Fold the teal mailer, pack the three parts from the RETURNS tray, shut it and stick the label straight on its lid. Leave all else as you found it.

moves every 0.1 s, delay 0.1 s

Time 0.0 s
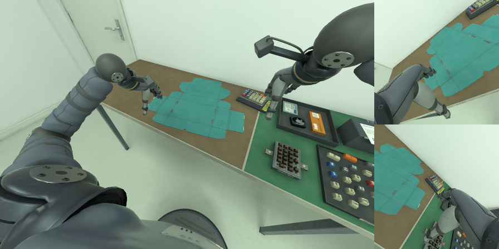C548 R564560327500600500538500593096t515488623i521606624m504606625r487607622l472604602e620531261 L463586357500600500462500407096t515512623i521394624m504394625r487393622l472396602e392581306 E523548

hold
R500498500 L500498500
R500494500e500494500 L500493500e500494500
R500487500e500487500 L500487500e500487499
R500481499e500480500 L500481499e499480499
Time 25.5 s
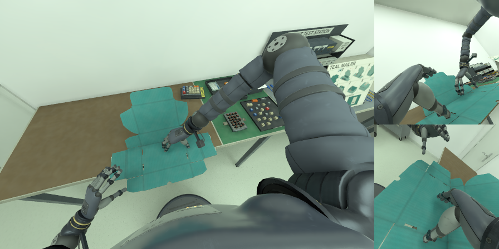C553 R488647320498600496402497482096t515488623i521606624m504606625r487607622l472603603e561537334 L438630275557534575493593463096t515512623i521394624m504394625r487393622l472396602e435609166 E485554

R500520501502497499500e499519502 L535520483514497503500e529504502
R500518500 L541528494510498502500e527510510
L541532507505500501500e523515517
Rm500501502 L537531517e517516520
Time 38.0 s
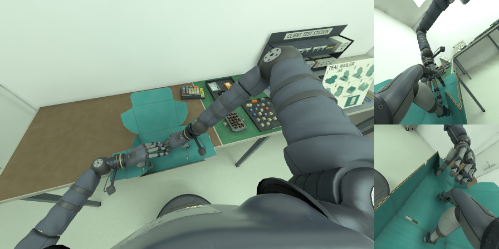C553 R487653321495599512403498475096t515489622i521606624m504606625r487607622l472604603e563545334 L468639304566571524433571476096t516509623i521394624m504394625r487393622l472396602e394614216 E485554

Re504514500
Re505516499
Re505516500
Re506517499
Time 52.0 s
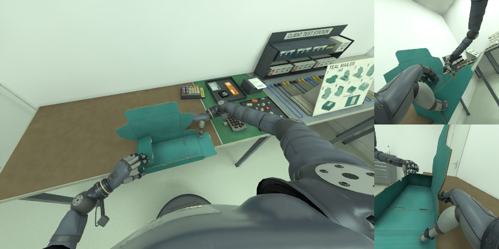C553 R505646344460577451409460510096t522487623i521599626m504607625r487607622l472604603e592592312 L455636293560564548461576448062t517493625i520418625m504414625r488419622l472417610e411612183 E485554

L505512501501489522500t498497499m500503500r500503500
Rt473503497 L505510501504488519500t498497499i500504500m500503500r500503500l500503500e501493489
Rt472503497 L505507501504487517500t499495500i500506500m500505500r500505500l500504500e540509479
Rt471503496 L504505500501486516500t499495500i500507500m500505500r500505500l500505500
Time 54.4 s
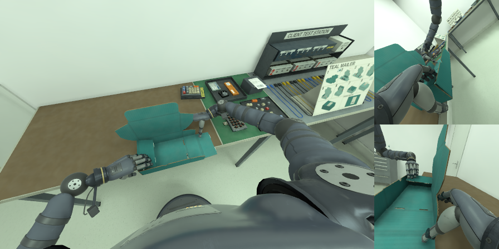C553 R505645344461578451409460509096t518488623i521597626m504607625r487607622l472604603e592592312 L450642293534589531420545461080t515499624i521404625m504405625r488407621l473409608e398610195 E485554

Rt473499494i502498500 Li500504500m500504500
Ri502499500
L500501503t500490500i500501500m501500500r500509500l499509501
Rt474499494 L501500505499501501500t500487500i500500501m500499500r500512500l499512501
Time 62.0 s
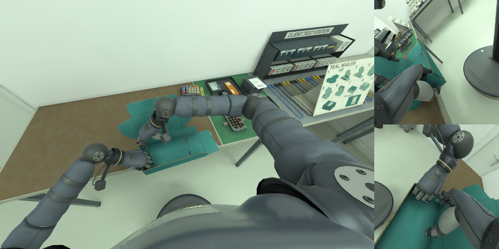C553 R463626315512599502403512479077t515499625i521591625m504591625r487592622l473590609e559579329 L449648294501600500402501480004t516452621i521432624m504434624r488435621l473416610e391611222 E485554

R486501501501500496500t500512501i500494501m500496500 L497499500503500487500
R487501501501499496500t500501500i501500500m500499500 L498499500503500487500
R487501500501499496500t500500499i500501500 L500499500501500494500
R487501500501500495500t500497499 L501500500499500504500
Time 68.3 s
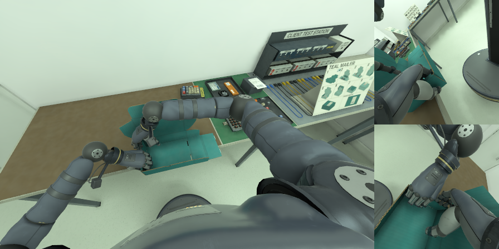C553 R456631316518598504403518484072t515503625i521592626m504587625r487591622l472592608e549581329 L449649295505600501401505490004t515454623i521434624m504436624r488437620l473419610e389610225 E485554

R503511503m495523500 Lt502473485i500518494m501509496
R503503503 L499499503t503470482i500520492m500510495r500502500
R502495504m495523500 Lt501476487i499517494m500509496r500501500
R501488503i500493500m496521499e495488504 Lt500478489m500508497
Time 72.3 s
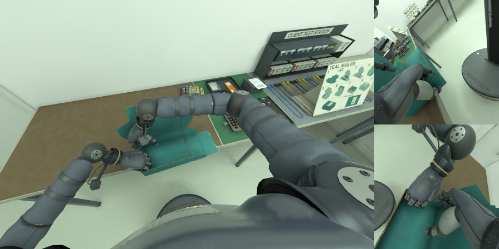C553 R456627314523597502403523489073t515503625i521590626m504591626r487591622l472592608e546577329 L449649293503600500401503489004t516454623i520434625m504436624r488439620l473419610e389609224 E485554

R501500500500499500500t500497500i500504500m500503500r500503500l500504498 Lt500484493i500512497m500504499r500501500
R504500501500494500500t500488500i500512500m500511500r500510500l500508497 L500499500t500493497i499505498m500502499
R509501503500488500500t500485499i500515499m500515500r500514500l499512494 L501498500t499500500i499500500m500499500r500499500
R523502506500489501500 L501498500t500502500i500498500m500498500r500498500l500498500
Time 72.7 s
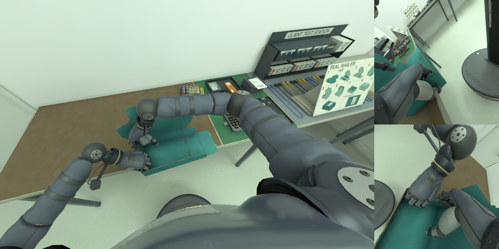C553 R456627314523597503404523485081t515499625i521596626m504595626r487595622l473593608e547577329 L449649293503600500401503489004t516454623i521434625m504436624r488439620l473419610e389609224 E485554

R540503508r500506500 L501497500t500503500i500497500m500497500r500497500l500496500
R547511509499498504500l499505497 L500486500500499499500t500504500i500496500m500496500r500496500l500495500
R545522509498499507500r500501500 L500472499501498497500t499519500i500490500m500490500r500489501l500493499e495496499
R541532508497498509500e556514483 L496464499502492492500t499522501i500488501m500488501r500487501l500492498e493493487
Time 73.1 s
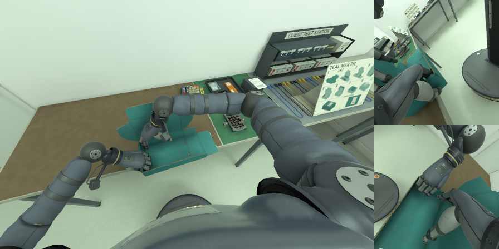C553 R470629318519598505405520476096t515488623i521604625m504606626r487607622l472600604e562578329 L449646293504600500401504488011t516458624i520430625m504433624r487436620l473415610e389609224 E485554

R538535507497498510500l500504498e553513479 L492464498503486485500t499519500i500493500m500492500r500491501l500495499
R534535506497499510500e545512478 L480469502503486483500t500510500i500499500m500499500
R529535506498499509500 L466476508503490484500t500505500i500504500l500502501
R518532505499499505500 L455485514503494487500i500505500l500503501
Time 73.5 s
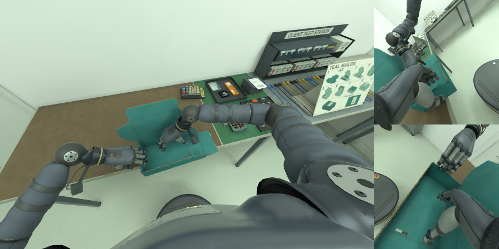C553 R486643321505600501404505473096t515488623i521604625m504606626r487607622l472603603e584584321 L446631293521598506406522474043t515479624i521420625m503423625r487425621l472407608e385605215 E485554

R507528503 L450491518503498490500m500501501l500505501
R500518500 L449495521503500492500l500506500
L450496524502500492500l500506500
L459499534502500492500l499503500
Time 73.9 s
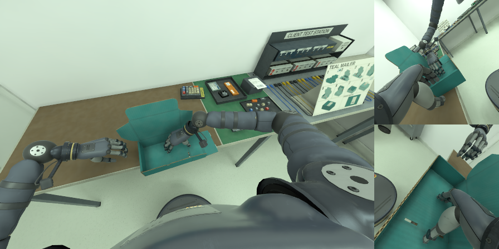C553 R489651323497600501404498472096t515487623i521604625m505605624r487607622l472605602e589588317 L426626301536593512412538471042t515481624i520425625m504425625r487424621l473414609e382602214 E485554

R501512500499500496500m499502501 L470503544502500493500l500505500
Rm499503502 L486505548502500494500l500506500
Rt501502501 L501504544502500495500
Rm499504502 L520503527501500496500
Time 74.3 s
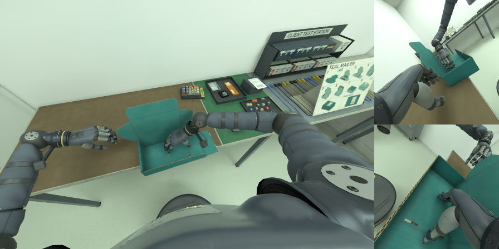C553 R489651322497600500404497472096t515486622i521604625m505604624r487607622l472605602e589588317 L414626317546587515417549473042t515482624i520425625m504425626r487424621l472420609e384604231 E485554

Rm498504502 L534501506501499497500
Rt501503501m498505502 L537501483501495499500
L533501467500490500500
Rm497505501 L529501468500483500500i501499500
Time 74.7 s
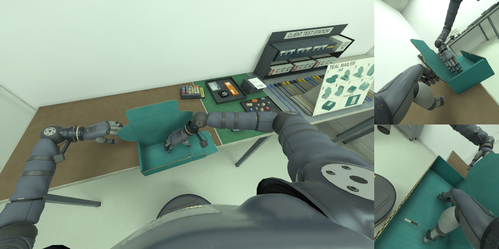C553 R489651322496600500404496472096t515487623i521604625m505605625r487607622l472605602e589588316 L425626320550585518420553472042t515482624i520425625m504425626r487424621l472422609e389609232 E485554

R501513499m497506501 L530501479500478499500
L530501489500475499500
Rm497507500 L528500495500474499500i502495501
Rt501503501 L507497491499482500500m501498500
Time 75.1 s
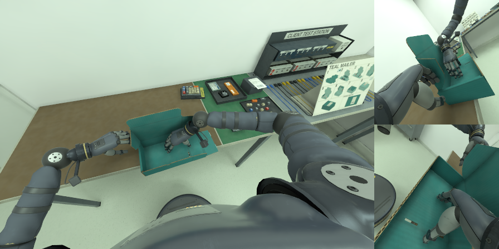C553 R490651323496600500404496472096t515487623i521604625m505605626r487607622l472605602e589588317 L438627311542585532432553449040t515482624i521427625m503427625r487424621l472422609e392611210 E485554

Rm497507500 L484495483497493502500i501497500m501495501
Rm497507500 L488494479491499509500i500498500m501497500
Rt502502501 L512494479483501516500m500499500
L531494481479501520500
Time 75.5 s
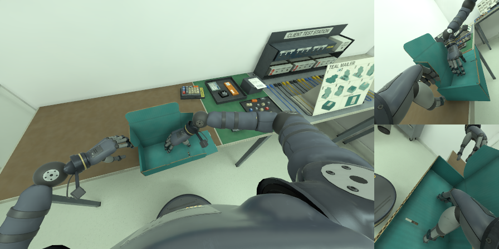C553 R489651323496600501404497472096t514488623i521604625m504605625r487607622l472605602e589588317 L437624304532589533439546436043t515482624i522424625m504425625r487424621l472422609e390605199 E485554

L537495484479500520500i499501500e495509554
L539500495483499517500i499502500e515526564
Rm497506500 L541507508488499512500
L540516519493500506500
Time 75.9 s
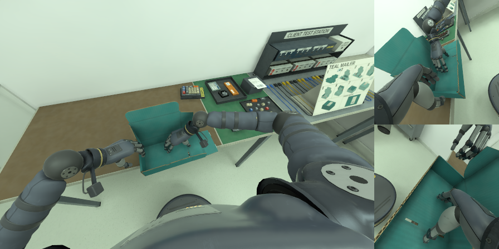C553 R489651323497600501404497472096t515488623i521604625m503609625r487607622l472605602e589588317 L450623297506600506431509428042t515482624i521424626m504425625r487425621l472423609e387607219 E485554

R502511500t502503501m498501500 L535524525l501499500
R508500501m499499501 L521533525
R516486504500500495500m500497501 L508541521500500500500
R529481508500499496500m501495501 L501543514
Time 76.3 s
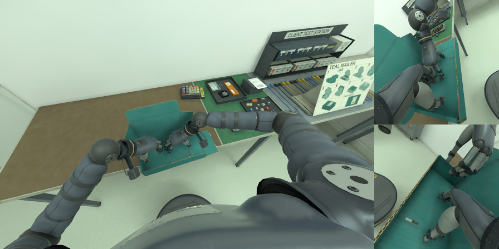C553 R491651322499600500404499472096t515490624i521604625m501614624r487607622l472605602e589587316 L464632305500600500431500428042t515482624i521425626m504424625r487425621l473422609e399617234 E485554

R542486511501499496500t500498499m502495500 L500538507
R550494512501499495500t499498499 L500533502
R551497513501499495500 L500530501
R550497515501498496500t499499500m501499500 L499521500
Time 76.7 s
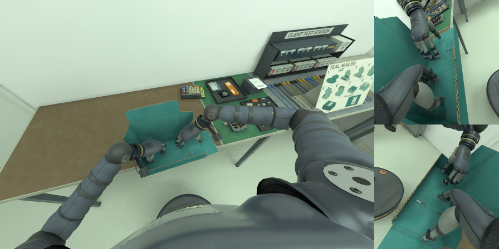C553 R505646326504600502404504471096t517490623i521604625m503608625r487607622l472605602e601580313 L465647309500600500431500428042t515482624i521425626m504424625r487425621l473422609e402619230 E485554

R549498517501498496500t499499500e525480486
R546499523501499496500e520483488 L498514499
R543500529501500496500 Lt500498501i501498500
R532500536500500497500
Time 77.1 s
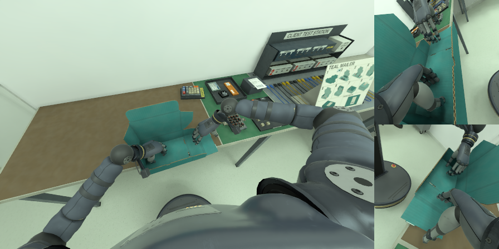C553 R526645333509599504406510469096t515488623i521604625m504607625r487607622l472605602e611573308 L465651310500600501431501428042t515483624i521426625m504425625r487425621l473422609e402619231 E485554

R518500543500500498500
R506500533 Li500497501
R501501515 Lt500497501m500501501
hold
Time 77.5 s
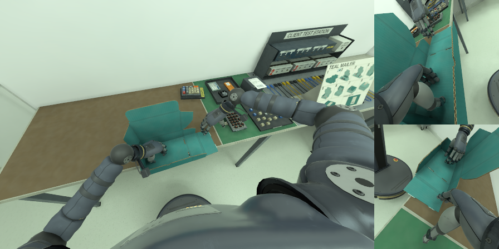C553 R538644348512599504406513469096t515488623i521604625m504606625r487607622l472605602e610572309 L465651310500600500431500428042t515483624i521426625m504425625r487425621l473422609e402619231 E485554

Lt500497500
Lt500497500i500496500
hold
R499501503
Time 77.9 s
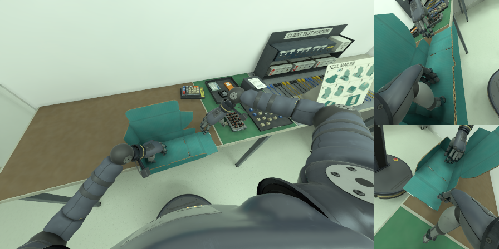C553 R538644350513599505406514469096t515488623i521604625m504606625r487607622l472605602e610572309 L465651310500600501431500428042t515482625i521426626m504425626r487425621l473422609e402619231 E485554

R499502504 Lt500496500
hold
hold
R498501505 Lm501500500
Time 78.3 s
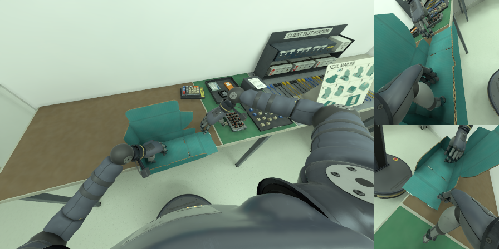C553 R538644350513599505406514469096t515488623i521604625m504606625r487607622l472605602e610573309 L465651310500600501431500428044t515483625i521423625m504425625r487425621l473422609e402619231 E485554

R492502521 Lt500495500i500500501
R484503536
R473505533499500501500
R466508518498500503500e472508517 Lm499500500
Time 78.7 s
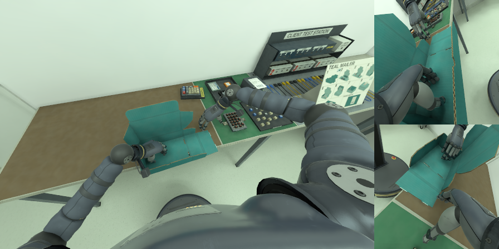C553 R535645358513599505406513469096t515488623i521604625m504606625r487607622l472605602e604575314 L465651310500600501431500428043t515483625i521424626m505425625r487425621l473422609e402619231 E485554

R470508495498500505500 Li500500499
R480508475499500506500 Lt500494500
R493507460499500505500 Lt500494499i500501500
R500504454499500503500
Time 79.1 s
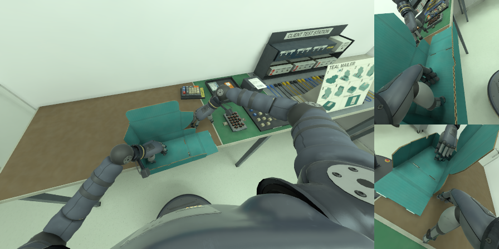C553 R523648356507600502405507469096t515488623i521604625m504606625r487607622l472605602e598578316 L465651310500600500431500428043t515482625i521423625m504425625r487425621l473422609e403619231 E485554

R499502453 Li500502500
R492502454i501502499
R477501461i501503499e502501498 Lt500493500
R464501472e487506509
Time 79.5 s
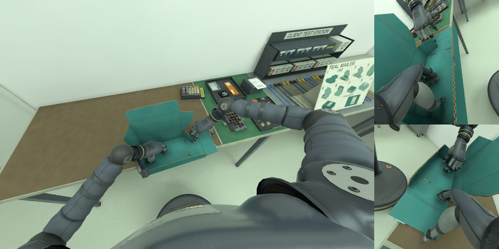C553 R522649337504600502405504469096t515488623i521604625m504606625r487607622l472605602e607578309 L465651310500600501431501428043t515483624i521424625m504425625r487425621l473422609e402619231 E485554

R455501488i500503499e474510517 Lt500495500m500501500
R455501500i500501500 Lt501492499i500504500m500502500
R470500505 Lt501488498i500506499m500503499
R492501503l499501499
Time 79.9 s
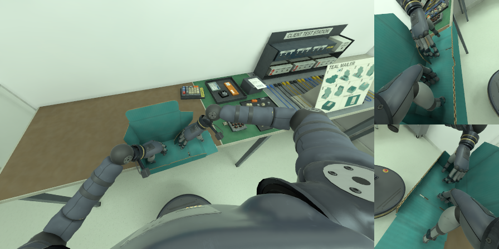C553 R505649329504600501405504469096t515488623i521606624m504606625r487607622l473604603e598582315 L465651310500600501431500428043t515483624i521424625m504425625r487425621l473422609e402619231 E485554

R520501499
R540501498 Lt500490499
R550500503l498503499 Li500504500
R550499510500500499500l499503498
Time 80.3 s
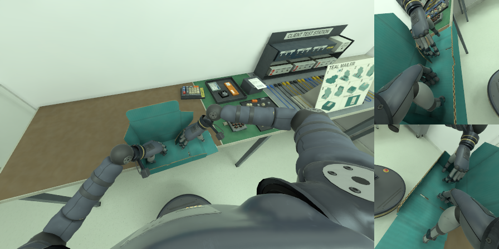C553 R511649328504600501405504469096t515488623i521606624m504606625r487607622l473602604e602580312 L465651310500600500431500428041t515482624i521425625m504428624r487425621l473422609e403619231 E485554

R548499514 Lt501491499
R545498513500500500500
R532496500498501507500l500499501 Lm500499500
R516493485495502514500 Lt500492500
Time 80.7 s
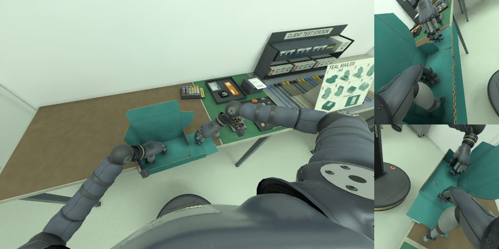C553 R531648333504600502405504469096t515488623i521606624m504606625r487607622l472605602e615574303 L465651310500600501431500428041t515482624i521425625m504428624r487425621l473422609e403619230 E485554

R502491476494503518500l500499501 Li500503500
R494491474495503518500l500501500
R491492473495503518500 Lt500491499
R491493472494502519500
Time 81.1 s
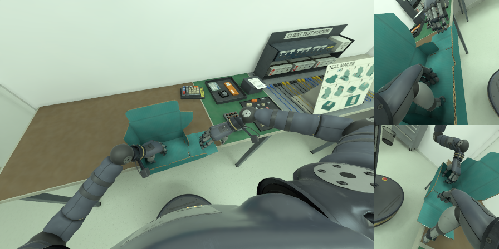C553 R533644323481598496406480473096t515488623i521606624m504606625r487607622l472604603e623571294 L465651310500600500431500428041t515482624i521425625m504427624r487425621l473422609e402619231 E485554

R490494473494502519500
R488494474494502519500e505502489
R481495478495502519500e501508494
R473496483495502519500e495521496
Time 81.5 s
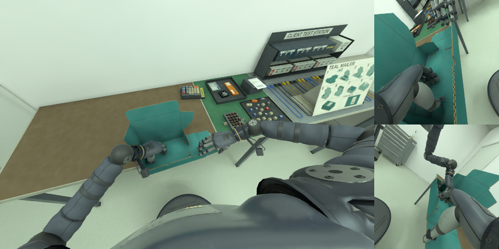C553 R528640311455588489414453478096t515488623i521606624m504606625r487607622l472603603e626570287 L465651310500600501431500428041t515482624i521425625m504427624r487425621l473422609e402619231 E485554

R466497491495501519500e488536496
R464498502495500518500e482545496
R469499521497500515500e476547499
R474499536498500510500e471545503
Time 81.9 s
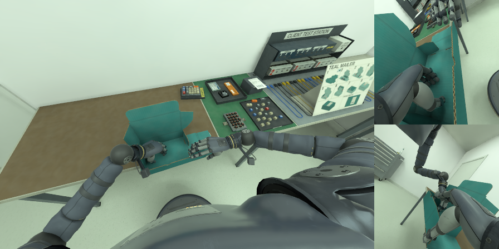C553 R515638306432572484430430484096t515488623i521606624m504606625r487607622l472603603e622583285 L465651310500600501431500428041t515482624i521425625m504427624r487425621l473422609e402619231 E485554

R469500535498500505500e467542505
R459501523e465538506
R453500506
R454500490t498501500
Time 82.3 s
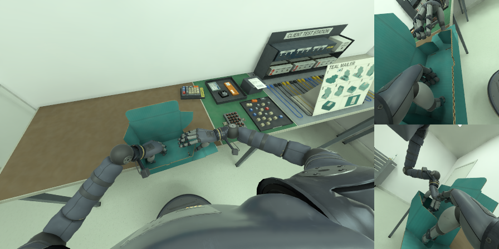C553 R501637318426564482437423486096t516487623i521606624m504606625r487607622l472603603e608601287 L465651310500600501431500428041t515482624i521426625m504427624r487425621l473422609e402619230 E485554

R462500473
R473501465t499502501
R486501475
R498501494500500500500t501502501
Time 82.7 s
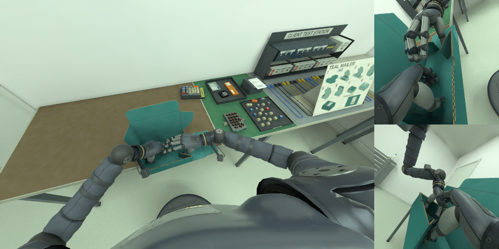C553 R485637308426565482437424485096t514487622i521606624m504606625r487607622l472603603e602608287 L465651310500600500431500428041t515482624i521425625m504427624r487425621l473422609e403619230 E485554

R512502518501500496500t501502501
R526503534502500493500e511481516
R539501533501500494500t501500500e519477509
R547501522500501497500t501499500e525479494
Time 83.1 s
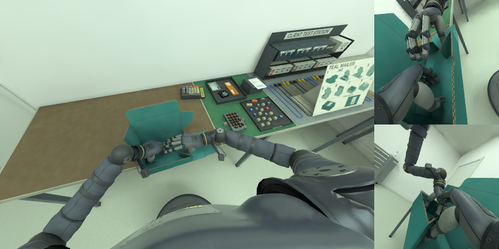C553 R489637312429569484433427484096t514489623i521606624m504606625r487607622l472603603e604604289 L465651310500600501431501428041t515482624i521425625m504427624r487425621l473422609e403619231 E485554

R551502505500507501500e532480475
R550503492500514503500
R541504484499517505500
R532505481499518505500
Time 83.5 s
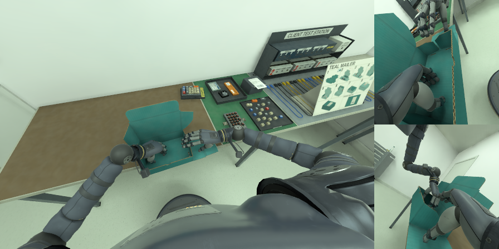C553 R510638316428569491432428491096t515488623i521606624m504606625r487607622l472603603e617595280 L465651310500600500431500428041t515482624i521425625m504427624r487425621l473422609e402619230 E485554

R527506481500518505500
R529511483501518505500e509498444
R532518486501518506500e498510434
R537524486501519507500e486517428
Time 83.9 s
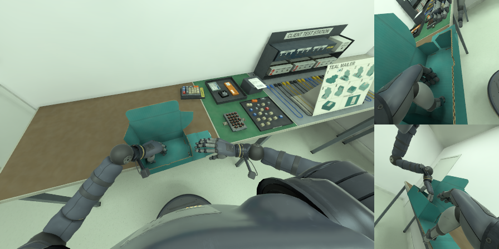C553 R523640309423563511437422508096t515488623i521606624m504606625r487607622l472603603e626591259 L465651310500600500431500428041t515482624i521425625m504427624r487425621l473422609e402619230 E485554

R540528486502520508500e473521423
R539532486503523508500e456528423
R531537489505525509500e437536431
R518541493507527510500e420543447
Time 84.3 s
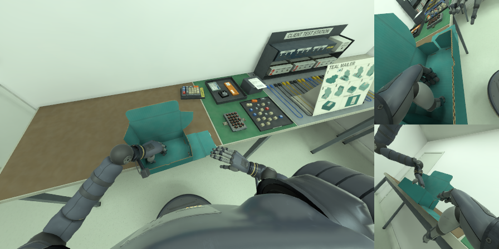C553 R540650304424553537451415522096t515488623i521606624m504606625r487607622l472603603e615599227 L465651310500600501431500428041t515482624i521425625m504427624r487425621l473422609e402619230 E485554

R500543500508528511500e406547468
R486542506509527511500e403545491
R479537512509524510500e413537511
R478528518507519508500e438527521
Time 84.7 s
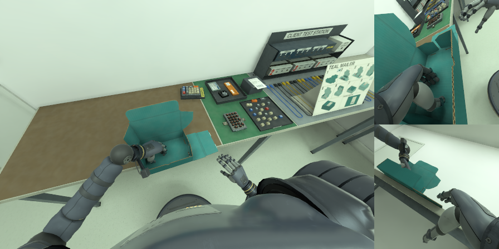C553 R545666304439536570475407526096t515488623i521606624m504606625r487607622l472603603e579617213 L465651310500600501431501428041t515482624i521425625m504427624r487425621l473422609e402619231 E485554

R482514523503511505500e466516521
R488500524501504502500e487507512
R494486519500499500500
R498476514499493499500
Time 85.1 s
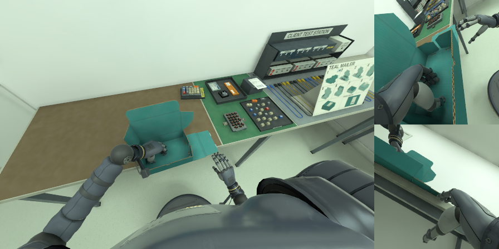C553 R538672312451526583487403522096t515488623i521606624m504606625r487607622l472603603e562625220 L465651310500600501431501428041t515482624i521425625m504427624r487425621l473422609e403619230 E485554

R501468508497484497500
R500466506495476495500
R497467504493472493500m499501500
R494470504492471491500e553488515
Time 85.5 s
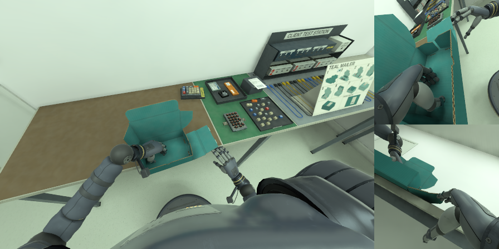C553 R538660316436531570478405522096t515488623i521605624m505606625r487607622l472603603e574622218 L465651310500600501431501427041t515482623i521425625m504427624r487425621l473422609e403619231 E485554

R492473505491471488500e553487524
R490476506492472486500e554484534
R488478507493474484500i501502499
R486480508495474483500
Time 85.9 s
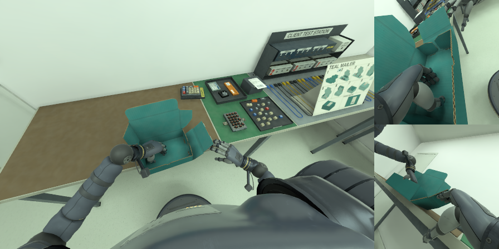C553 R534649316420550534454413518096t515488623i520604625m504607625r487607622l472603603e596616228 L465651310500600501431501427041t515482624i521425625m504427624r487425621l473422609e402619230 E485554

R482482509496474482500i502503499
R478485508497475481500
R474487508499475481500
R476490506500479484500
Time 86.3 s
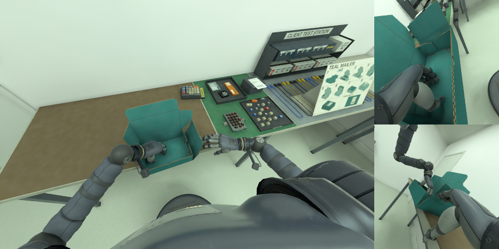C553 R527642317430571502429430501096t515488623i521607624m504607625r487607622l472603603e612608252 L465651310500600501431501427041t515482624i521425625m504427624r487425621l473422609e402619230 E485554

R486495504500489491500
R495499502500497497500i500499500
hold
Ri499499500
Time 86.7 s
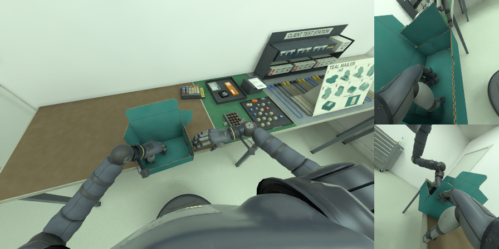C553 R521640317442581490420442486096t515488623i522607624m504607625r487607622l472603603e613606267 L465651310500600501431501427041t515482624i521425625m504427624r487425621l473422609e403619230 E485554

Ri499498500
Ri499497501 L499501502500500500500
Ri499495502
Ri500496502 Lt501494500i500504500
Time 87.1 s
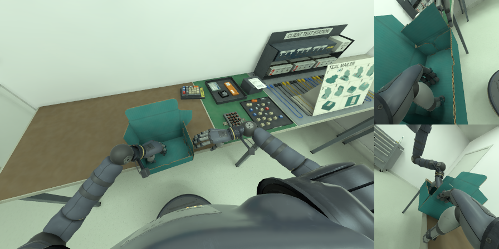C553 R521640318442581490420441486096t515488623i521604624m504607625r487607622l472603603e613606267 L465651310500600500431500427036t515477623i521426625m504427624r487425621l473422609e403619230 E485554

Ri500499501
Ri500504499
Lt500499500
hold
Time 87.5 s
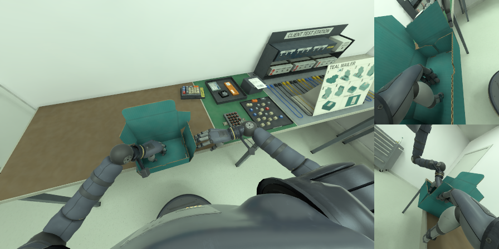C553 R521639317442581490420441486096t515488623i521602625m504606625r487607622l472604603e613606266 L465651310500600501431501427029t516472623i521429625m504427624r487425621l473422609e403619230 E485554

R500501500i500503499 L500500500
Ri500503499
Ri500503499
Ri500503499
